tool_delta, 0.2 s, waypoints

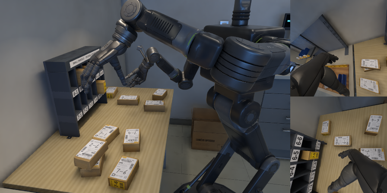R -111 396 1153, -79 52 -34, 12 67 73, 96, tips 15 -12 123, 24 105 125, 6 106 126, -10 40 66, -21 39 59. L -127 209 584, 0 100 0, 94 0 33, 96, tips 15 12 123, 21 -106 124, 4 -106 125, -13 -107 122, -28 -104 102. Base. Camera 1412, -1 40 92, 100 3 0

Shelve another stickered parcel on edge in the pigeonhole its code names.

R496558481484500482500t500500500i500501500m500500500r500500500l500500500 L500500500 B500500500
